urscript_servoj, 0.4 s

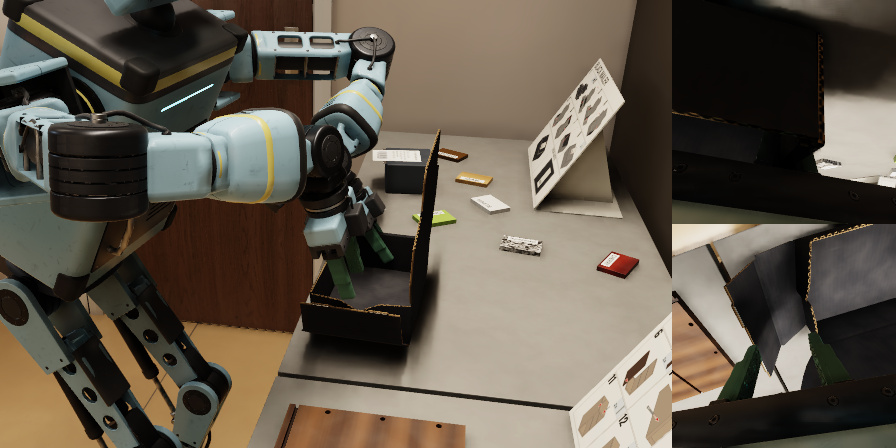R joints 129 43 -107 117 -96 66 -109, 493 -146 147, 25 16 -96, -10 99 13, 54. L joints 117 35 -120 126 -143 76 -67, 471 155 35, 57 6 -82, -10 99 0, 9. Torso joints 416. Base. Camera 762 -1033 669, -28 86 -43, 95 32 1
servoj([2.2580, 0.7447, -1.8671, 2.0343, -1.6761, 1.1518, -1.9097]) # right
rq_move(129) # right
servoj([2.0413, 0.6078, -2.1027, 2.2036, -2.4960, 1.3300, -1.1771]) # left
rq_move(234) # left
set_torso([0.416])
set_base([0.000, 0.000, 0.0000])

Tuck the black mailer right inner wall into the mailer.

servoj([2.1573, 1.0086, -1.8434, 1.8902, -1.4389, 1.0235, -2.3701]) # right
servoj([2.0373, 0.6067, -2.1046, 2.1971, -2.4919, 1.3240, -1.1810]) # left
rq_move(240) # left
set_torso([0.417])
set_base([0.000, 0.000, 0.0002])
